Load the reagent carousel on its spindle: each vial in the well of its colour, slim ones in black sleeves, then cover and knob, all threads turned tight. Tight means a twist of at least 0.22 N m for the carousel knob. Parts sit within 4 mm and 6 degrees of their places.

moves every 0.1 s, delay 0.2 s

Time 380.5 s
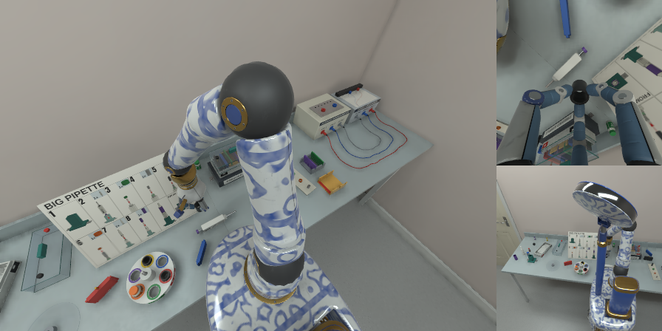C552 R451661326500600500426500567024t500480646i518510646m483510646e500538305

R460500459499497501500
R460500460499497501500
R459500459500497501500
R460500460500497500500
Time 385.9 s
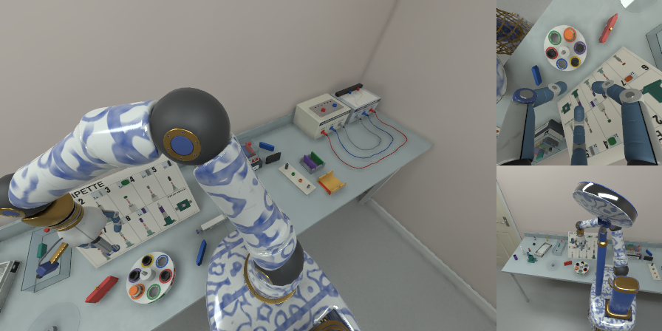C552 R408630296499600500425500566045t500470646i526515646m473515647e485541298

R513477553500504499500
R512482554500504499500
R513486556501504500500
R514490557501504500500
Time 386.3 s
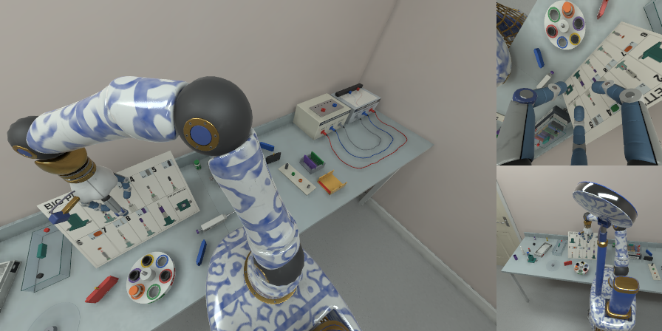C552 R412620316500600499429500571045t500470646i526515646m473515647e491540301

R514493557500504500500
R513496557500504499500e501509524
R513499557501504499500
R513501558501505500500
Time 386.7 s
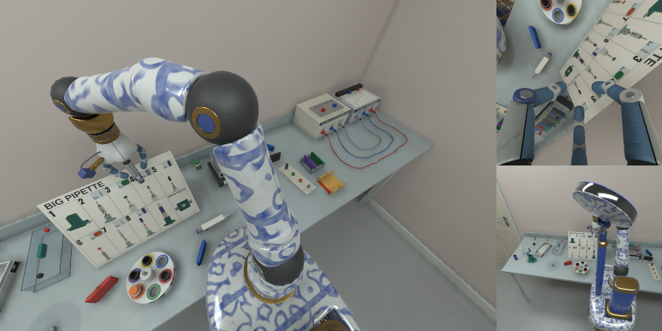C552 R418617340500600499433500574045t500470646i526515646m473515647e492542309

R513504556501504500500
R514507557501504500500
R513511556501504500500
R513515555501504500500
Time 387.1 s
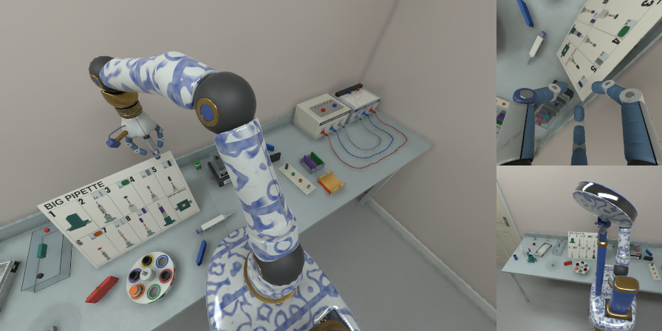C552 R423618364500600499438500578045t500470646i526515646m473515647e491548320

R512521552501504500500
R511527550501505500500
R510534545501504500500
R509540540501504500500
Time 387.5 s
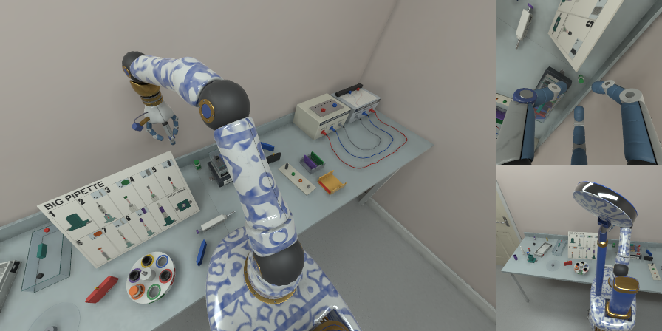C552 R428627386500600499443500582045t500470646i526515646m473515647e489558331

R507546533501504500500
R505551526501504500500
R503556518501504500500
R502557511501504501500e499523515
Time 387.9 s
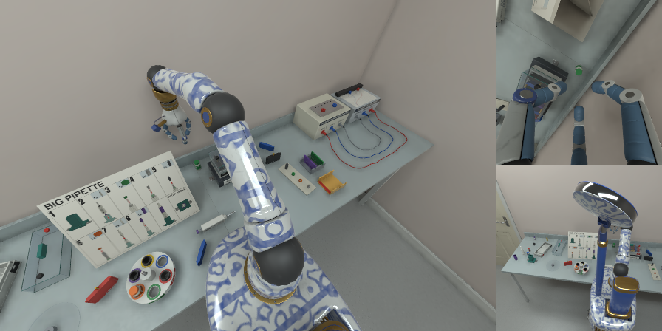C552 R432645400500600500448501585045t500470646i526515646m473515647e486570341

R501554505501504501500e500521514
R500549502500503500500
R499540500
R499530499
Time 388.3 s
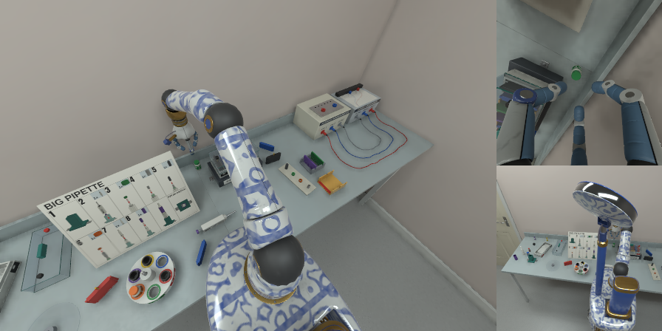C552 R432668403500600499452501588045t500470646i526515646m473515647e485580347

R500518499
R500509500
R500504500
R500502500
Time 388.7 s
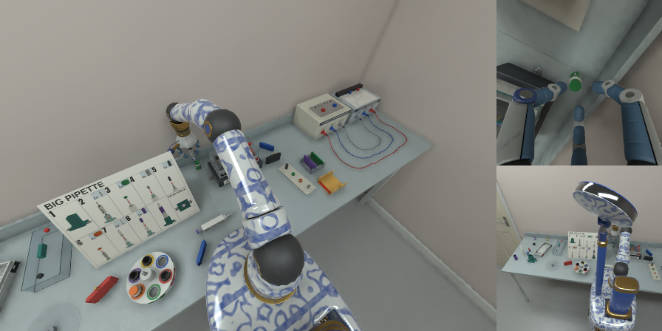C552 R432677403500600499453501588045t500470646i526515646m473515647e484584348

hold
hold
hold
R503505500t500505500i496498500m504498500
R506511500
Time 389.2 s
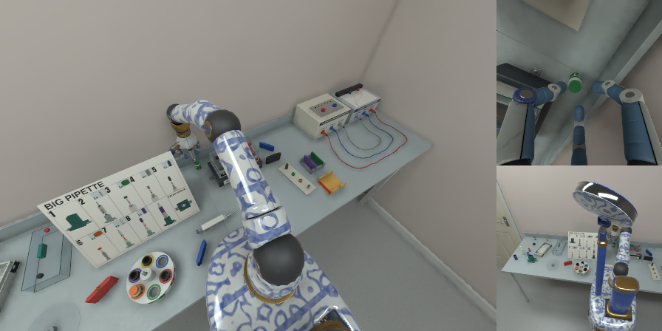C552 R432677403500600500453500588045t500470646i526515646m473515647e484584348

R507517501i496498500m504498500
R505520501t500502499i497498499m504498499
R503518500t500506498i492495497m509495497
R501512500t500503500i497498500m503498500
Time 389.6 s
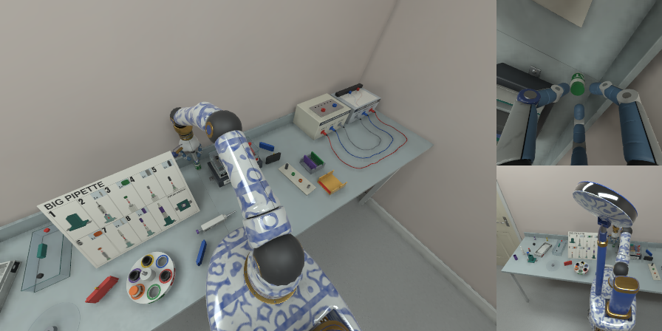C552 R434684403500600500453501588035t500475646i522513646m478513646e484587349

R501506500t500507501i494497501m502499501
Rt500502502i499499502m501499502
R500501500t500504501i497498501m503498501
R500501500t500499500i501500500m504497500
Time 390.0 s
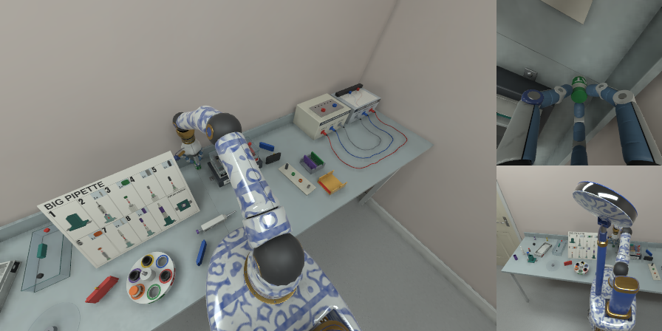C552 R435687403500600500453500588024t500481647i517510647m482511647e484588350

Rt500506498i493496497m506497497
Rt500511495i487493493m512493493
Rm511494494
hold
R500498500m511494494
R500491500i488493494m511493494
R500480500
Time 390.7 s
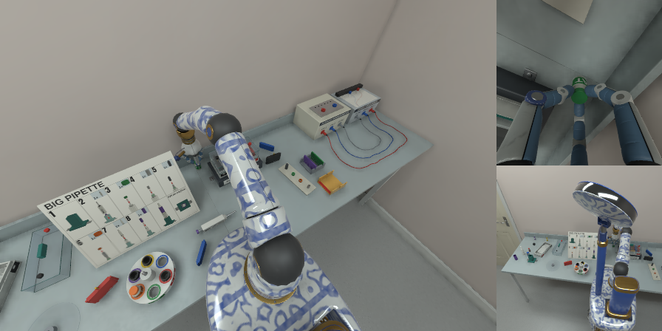C552 R435688403500600500453500588021t500482646i516509646m484510646e484588350

R500465499t500510495m512493493
R501454499500499500500i487492493
R502445497500497500500t500511495i486492493m513492493
R505444494500496500500t500512494i485491491m515491492
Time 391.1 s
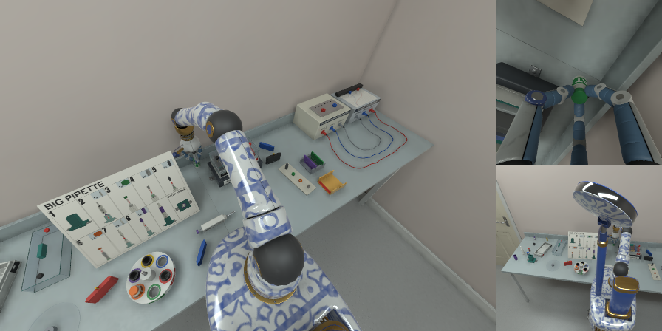C552 R435677403500600500453500588020t500483646i516509646m484510646e486581347

R512447485500496500500i484491491
R520456476500495500500
R527474465499495500500e529458477
R530490456499495500500e530461474
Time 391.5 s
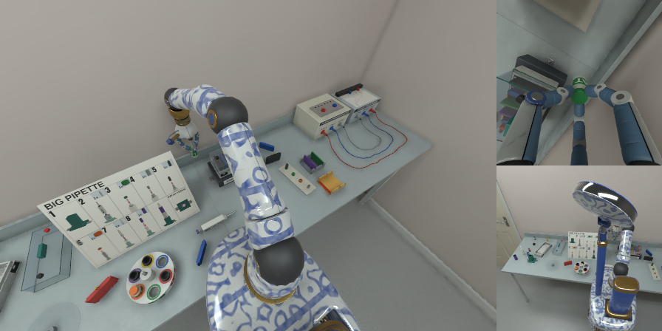C552 R438656399500600501448499585020t500483646i515509646m484510646e492565340

R528499450499496499500
R524500445499495499500
R517500443499495500500
R512501442499495500500
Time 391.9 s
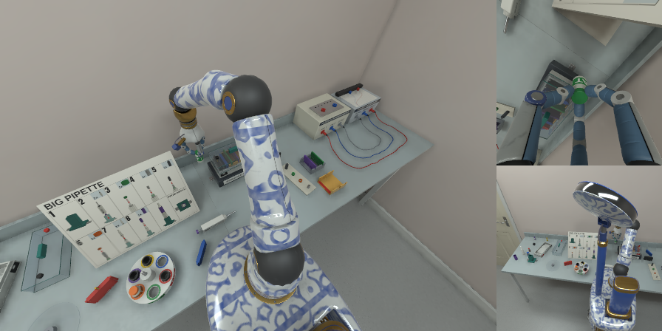C552 R449651381500600501442499582020t500483646i515509646m484510646e503550327

R506501441499495500500
R502501441499495499500
R497501441499496500500
R493501441499496500500
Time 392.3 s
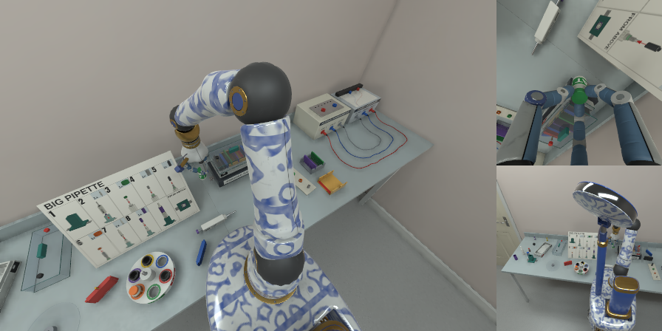C552 R454651357499600501436499577020t500483646i515509646m484510646e505540312

R490500440498495500500
R487500442498495500500
R484500442499495500500
R482500442499495500500
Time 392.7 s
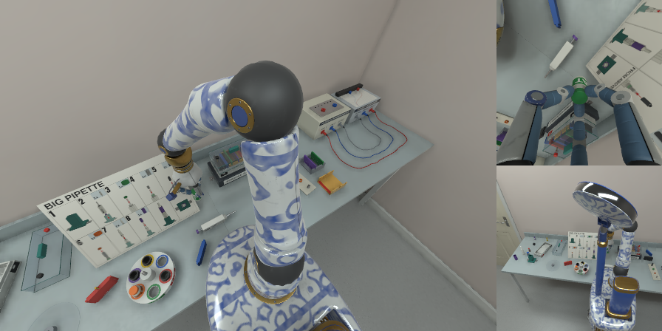C552 R451651333500600501432499573020t500483646i515509646m484510646e505535299

R481500443499495500500
R479500445499496500500
R477500445499496500500
R475500445499495501500
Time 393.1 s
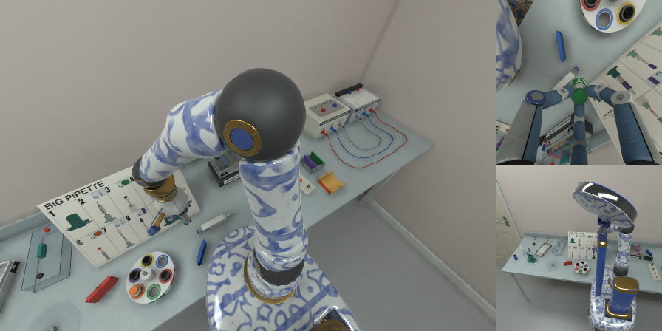C552 R444651310500600501427499568020t500483646i515509646m484510646e502534292

R474500445499495501500e481505505
R474501447499495500500
R473506448499495500500
R474514451499496501500
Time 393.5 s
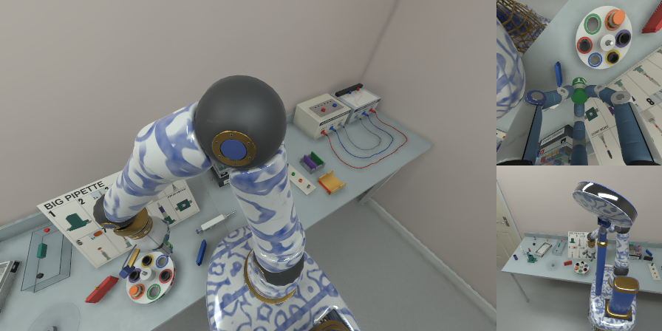C552 R434651287500600501422499563020t500483646i515509646m484510646e494536293

R479525461499496501500
R486534473499497501500
R492534486499498501500
R497527494
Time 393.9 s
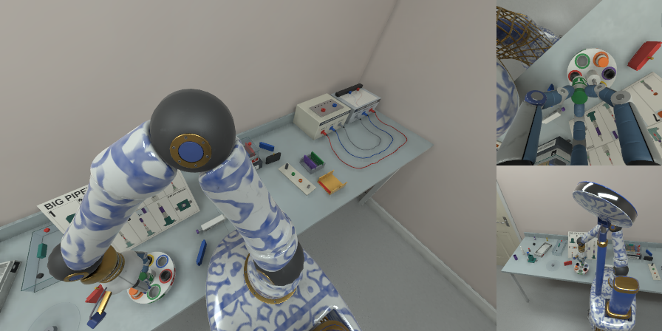C552 R425659269500600501419500558020t500483646i515509646m484510646e478543294

R499517499
R500509500
R500504501500500500500
R501502501
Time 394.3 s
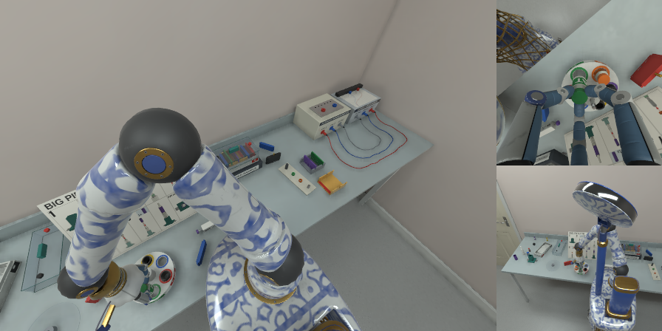C552 R423669266500600500418500557020t500483646i515509646m484510646e472547294

hold
R500500500
hold
hold
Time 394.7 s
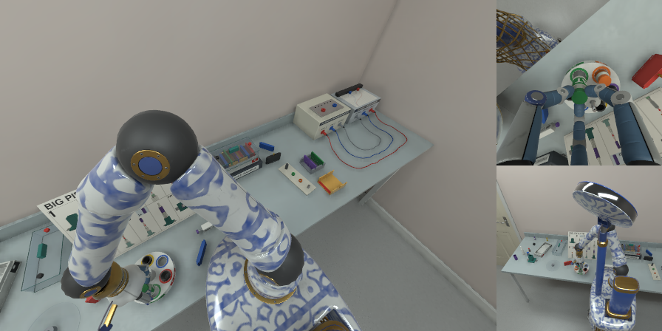C552 R423670266500600500418500557020t500483646i515509646m484510646e471547294

hold
R501505499
R501511499
R500515499
R500516500
R500516500
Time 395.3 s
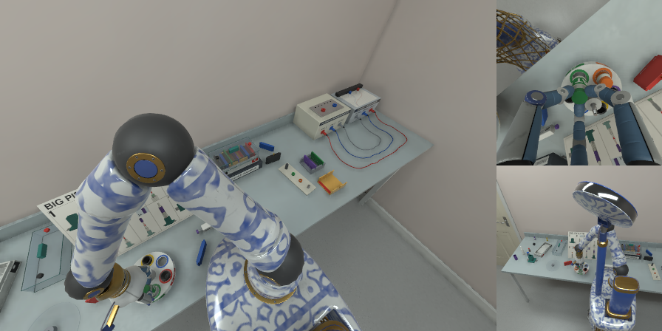C552 R423673266500600500418500557020t500483646i515509646m484510646e469549294

R500515500
R500513500
R500510499i485490492
hold
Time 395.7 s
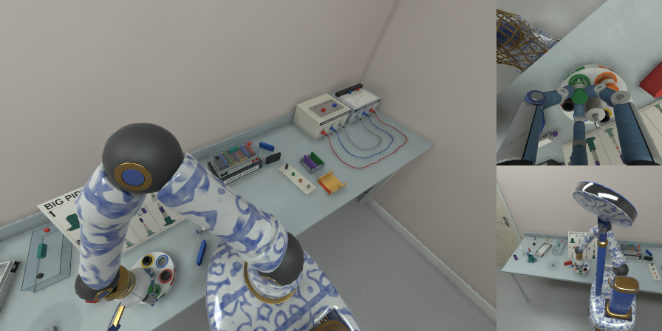C552 R423680266500600500418500557020t500483646i515509646m484510646e464552293

R500501500
hold
hold
Rt500506497i492495496m508495496
R500499500t500499500i499500500m501500500
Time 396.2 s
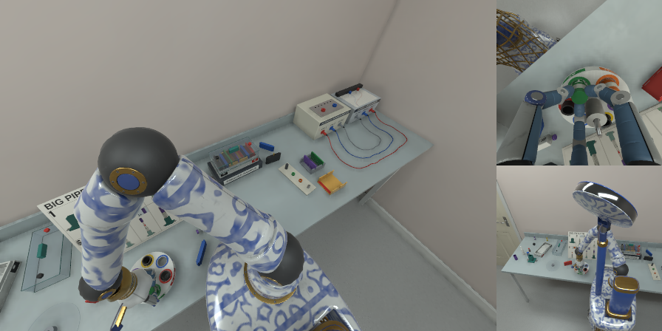C552 R423681266500600500418500557020t500482646i516509646m484510646e463553293

Ri501500500m499501500
Rt500499500i501501500m499501500
Rt500499500i502501500m498501500
Rt500498500
Rt500494500i505503500m495503500
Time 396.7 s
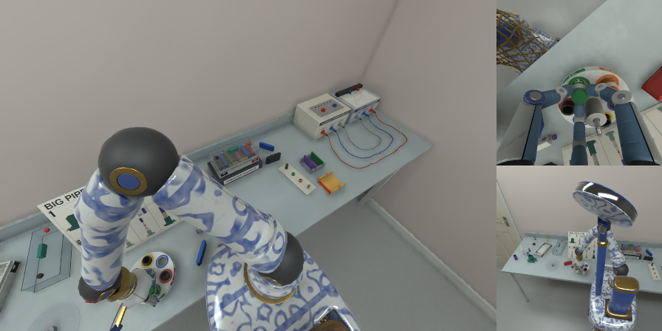C552 R423681266500600500418500557025t500480646i518510647m482511646e464553293

Rt500494500m496502500
R500495500
R501488500
R504479501
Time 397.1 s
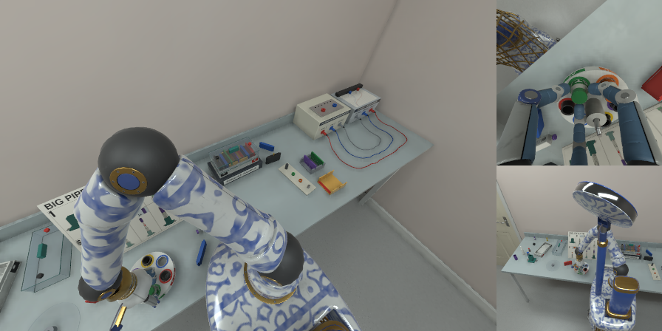C552 R423680266500600500418500557036t500474646i522513647m478513647e464552293

R510470500
R515467500e530480502
R518470499e531482501
R516477500
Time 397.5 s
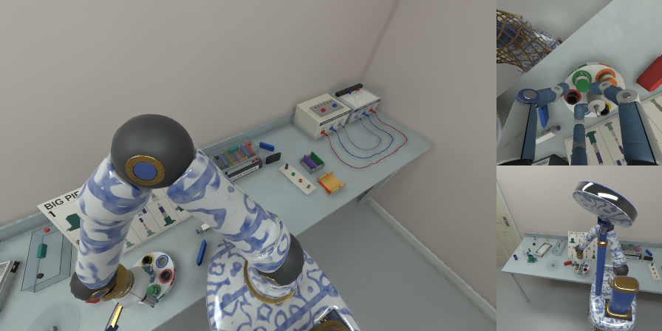C552 R427669266499600500418499557036t500474646i523513647m477513647e474545293

R512485500
R508491500
hold
hold
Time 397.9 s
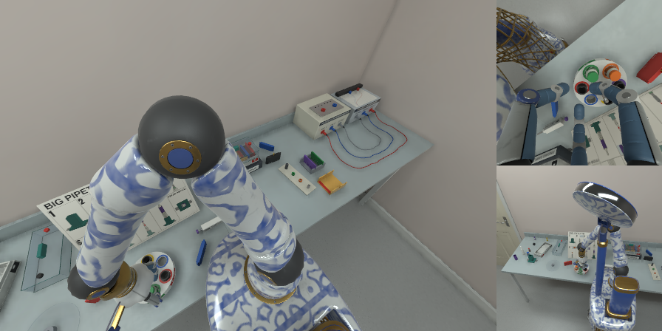C552 R432662266499600500418499557036t500474646i523513647m477513647e482540292

hold
hold
hold
B500502500
B499506500
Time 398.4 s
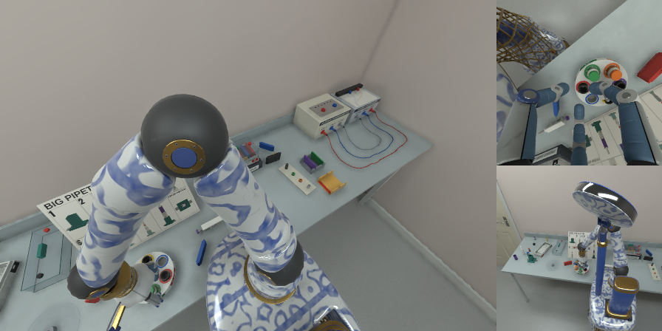C552 R432662266500600500418500557036t500474646i523513647m477513647e482540292

B498511500
B498516500
B498520500
B497524500
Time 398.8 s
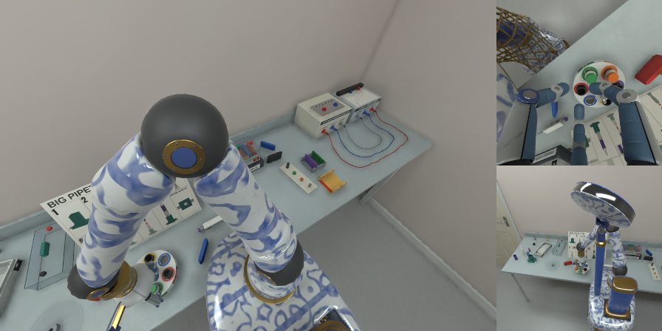C552 R432662266500600500418500557036t500474646i523513647m477513647e482540292

B497528500
B496532500
B496535500
B495538500
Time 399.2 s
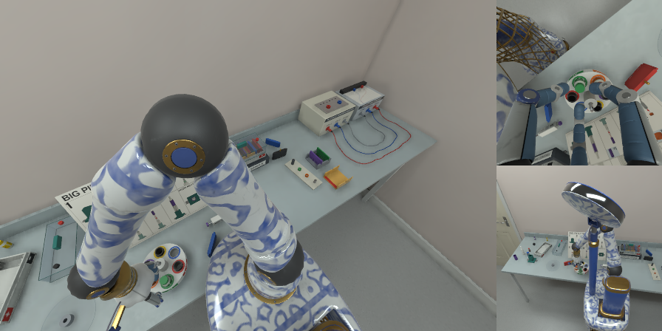C552 R432662266500600500418500557036t500474646i523513647m477513647e482540292

B495540500
B495543500
B495545500
B494547500
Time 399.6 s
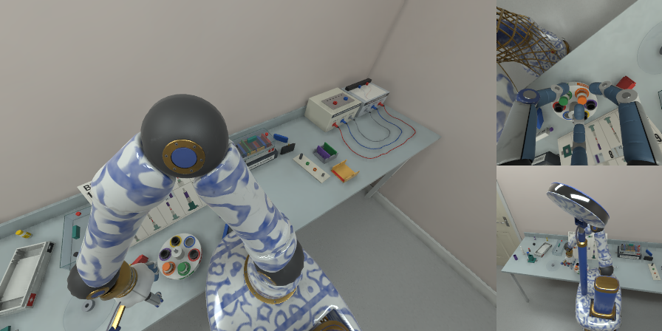C552 R432662266500600500418500557036t500474646i523513647m477513647e482540292

B494547500
B494549501
B494549501
B494549500
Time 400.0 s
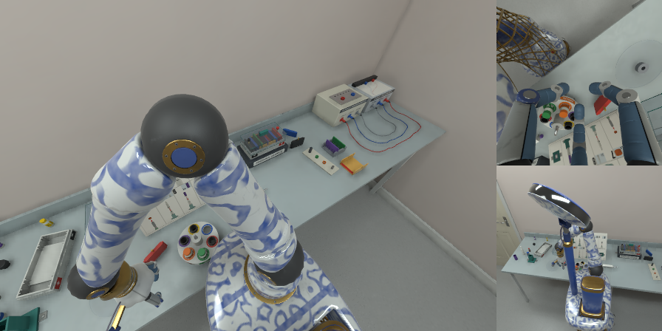C552 R432662266500600500418500557036t500474646i523513647m477513647e482540292

B494547500
B494545500
B495545500
B495543500
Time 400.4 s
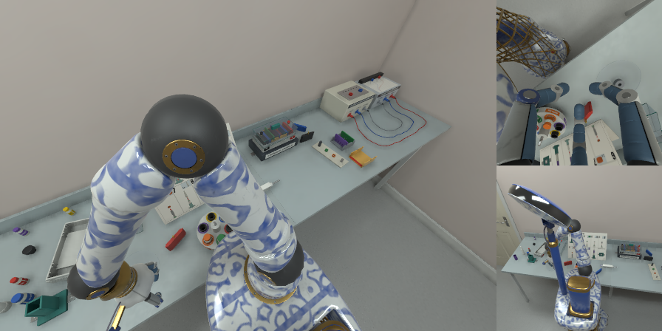C552 R432662266500600500418500557036t500474646i523513647m477513647e482540292

B495541500
B495538500
B496535500
B496530500
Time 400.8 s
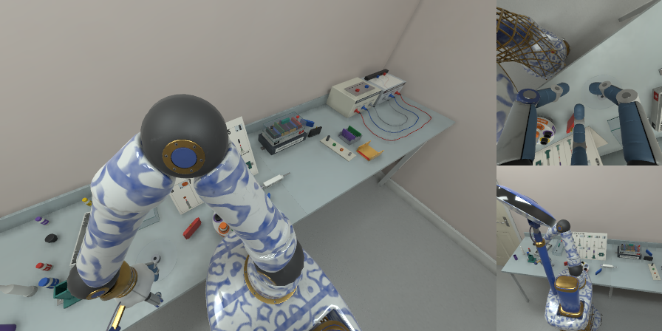C552 R432662266500600500418500557036t500474646i523513647m477513647e482540292

B497527500
B497523500
B498519500
B498515500
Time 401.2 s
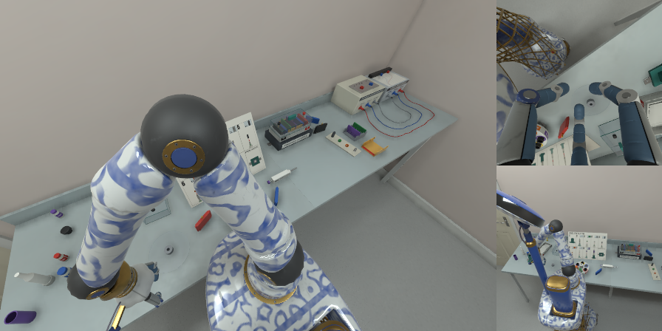C552 R432662266500600500418500557036t500474646i523513647m477513647e482540292

B499510500
B499505500
B500503500
B501505500
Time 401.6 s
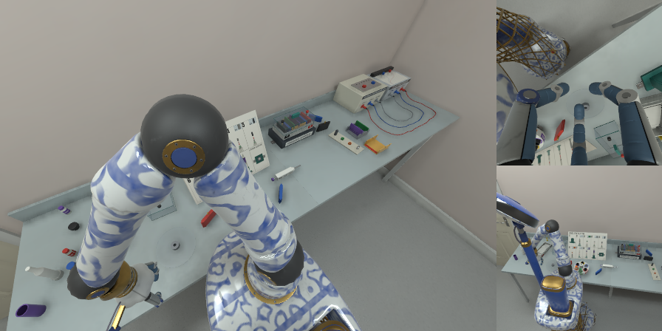C552 R432662266500600500418500557036t500474646i523513647m477513647e483540293

B501510500
B502516500
B502522500
B503528500
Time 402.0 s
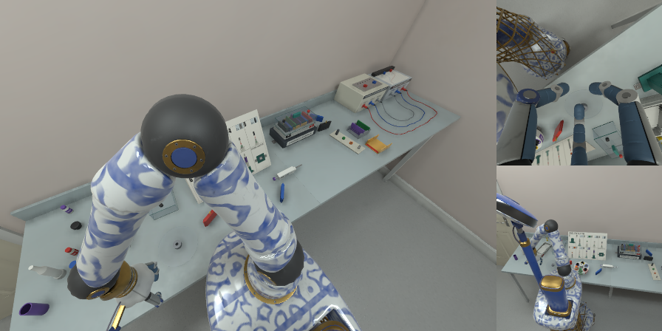C552 R432662266500600500418500557036t500474646i523513647m477513647e482540292

B504532500
B505537500
B505541501
B505545500
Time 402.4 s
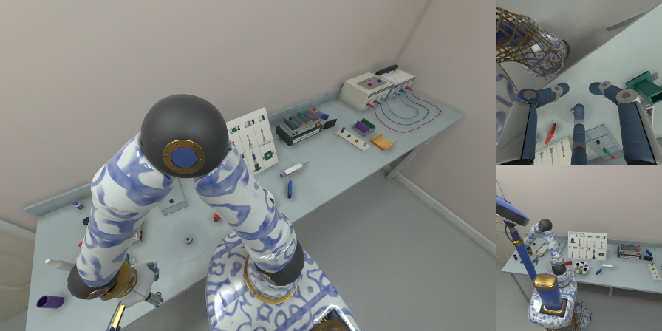C552 R432662266500600500418500557036t500474646i523513647m477513647e482540292

B505547500
B506550500
B506553501
B506554500
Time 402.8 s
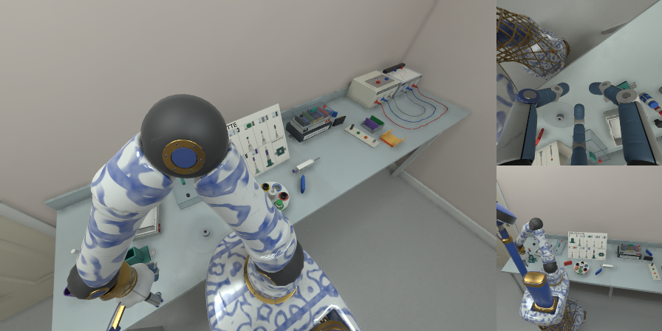C552 R432662266500600500418500557036t500474646i523513647m477513647e482540292

B506555500
B506555500
B506554500
B506553500
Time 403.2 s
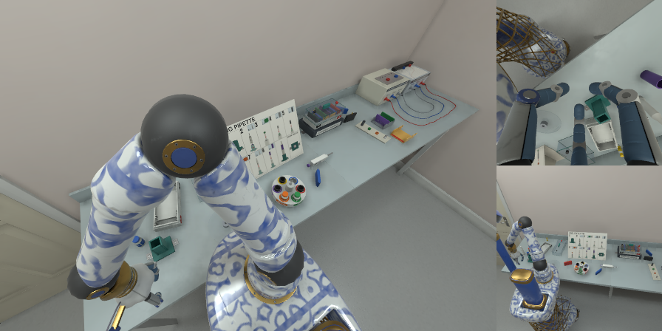C552 R432662266500600500418500557036t500474646i523513647m477513647e482540292

B506552500
B506550500
B506547500
B505544501
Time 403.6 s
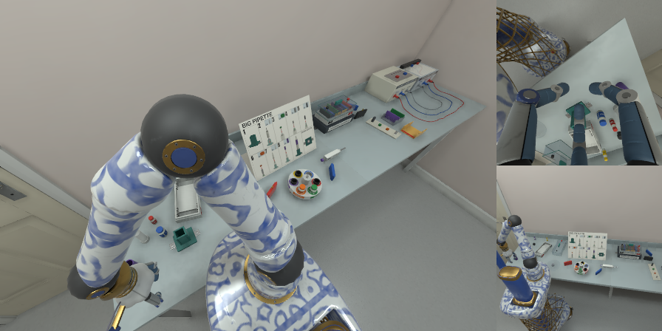C552 R432662266500600500418500557036t500474646i523513647m477513647e483540292

B504540501
B504536500
B504530500
B503525500
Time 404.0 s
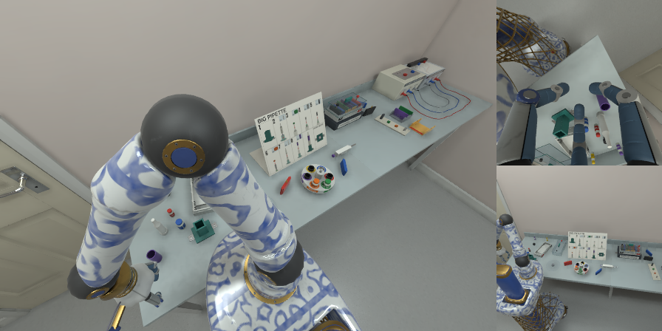C552 R432662266500600500418500557036t500474646i523513647m477513647e483540293

B502520500
B502515500
B501509500
hold
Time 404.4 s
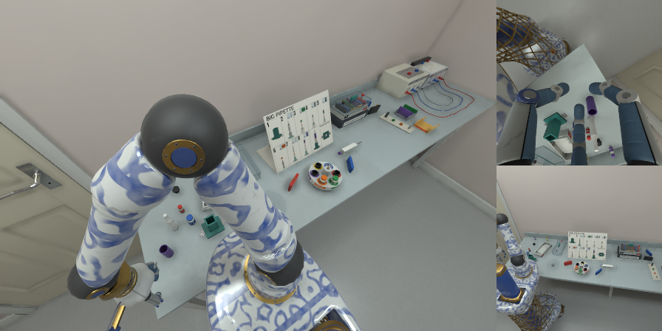C552 R432662266500600500418500557036t500474646i523513647m477513647e483540293

hold
hold
hold
hold
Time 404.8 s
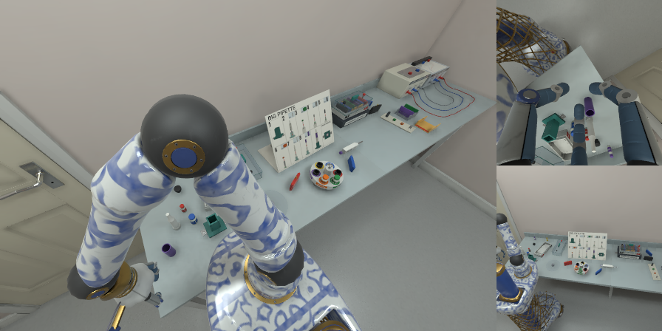C552 R432662266500600500418500557036t500474646i523513647m477513647e482540292

R501500501
R505500508
R509501517500499500500
R515502530500496500500
R520504540500491500500
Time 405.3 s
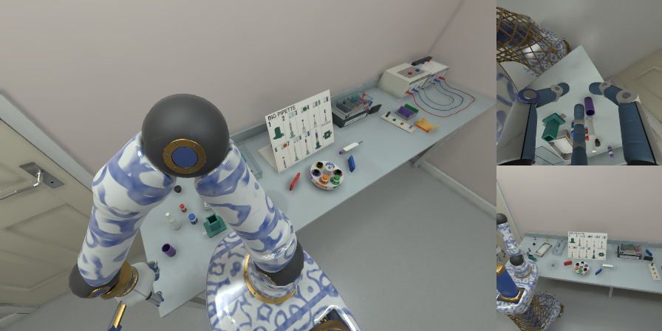C552 R434662268500600500418500557036t500474646i523513647m477513647e485540293

R521504548501481500500
R519504552501471499500
R515505555501465499500
R511505556501464499500e515506533
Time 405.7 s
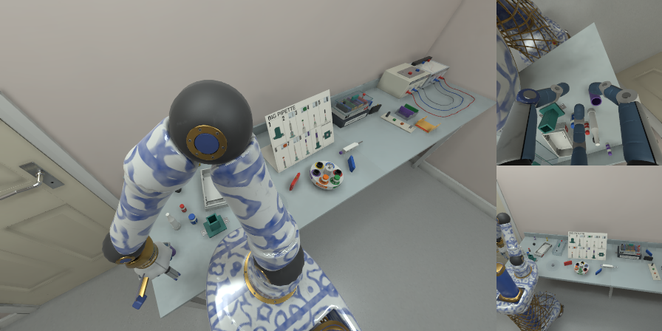C552 R441664285499600500408499540036t500474646i523513647m477513647e493538299

R506505557501464499500
R500504557501465499500
R492504556501465499500
R485504554501464500500
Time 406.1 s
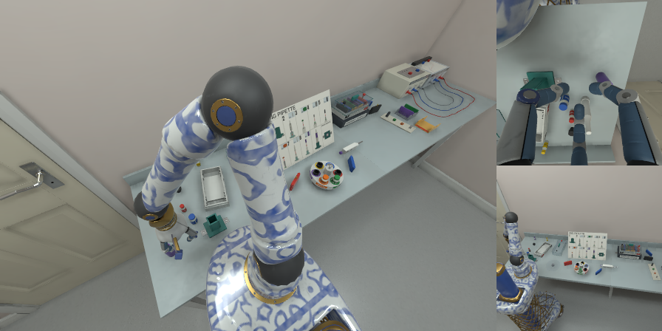C552 R445666308500600499400500490037t500474646i523513647m477513647e499542314

R478505553501464500500
R473506549501465500500
R473512542502469499500
R476518534502475500500e487534530
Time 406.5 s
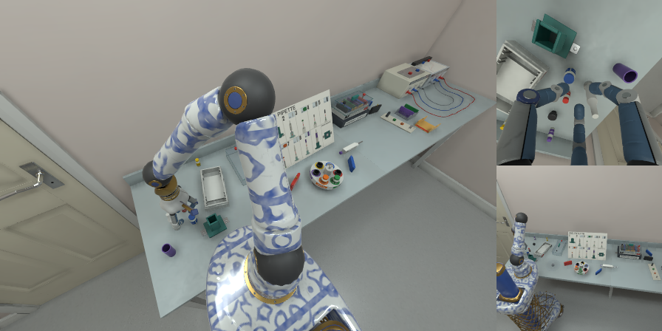C552 R438667329500600499418499443037t500474646i523513647m477513647e499553331

R483521522501485500500
R491521512
R496516504
R498510500
